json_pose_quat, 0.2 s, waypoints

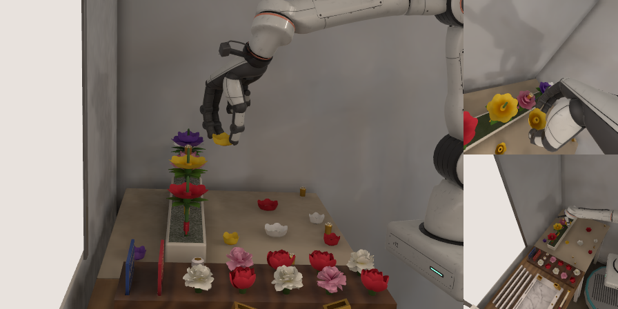R 585 -192 250, -1 -1 -100, 29 -96 1, 50, tips 21 29 176, 33 101 178, 9 100 178, -14 58 87, -30 57 79. Base. Camera 1030 1157 553, -32 -92 -24, -95 31 5
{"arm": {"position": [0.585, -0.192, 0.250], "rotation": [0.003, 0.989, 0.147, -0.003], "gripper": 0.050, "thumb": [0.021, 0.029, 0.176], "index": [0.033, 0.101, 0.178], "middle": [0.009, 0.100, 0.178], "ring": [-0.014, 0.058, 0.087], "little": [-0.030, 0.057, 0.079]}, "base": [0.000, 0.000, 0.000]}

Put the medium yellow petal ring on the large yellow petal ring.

{"arm": {"position": [0.632, -0.177, 0.264], "rotation": [0.002, 0.989, 0.148, -0.002], "gripper": 0.036, "thumb": [0.021, 0.034, 0.176], "index": [0.033, 0.099, 0.178], "middle": [0.009, 0.099, 0.177], "ring": [-0.014, 0.059, 0.087], "little": [-0.029, 0.057, 0.079]}}
